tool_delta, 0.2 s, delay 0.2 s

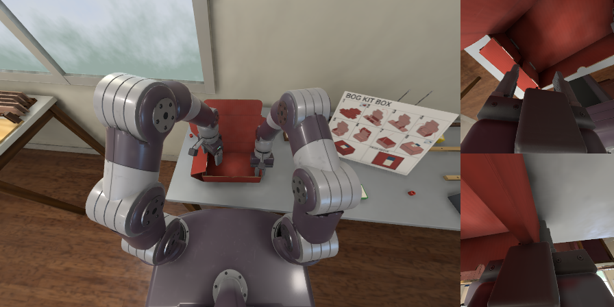R 135 688 320, 0 93 -37, 100 0 -2, 13. L -77 588 369, -1 100 -2, 70 -1 -72, 72. Base. Head 0 57. Camera 714, 0 84 54, 100 0 0

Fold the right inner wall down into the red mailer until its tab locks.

R499500509500497500498 L510491522500501573500 B500500500
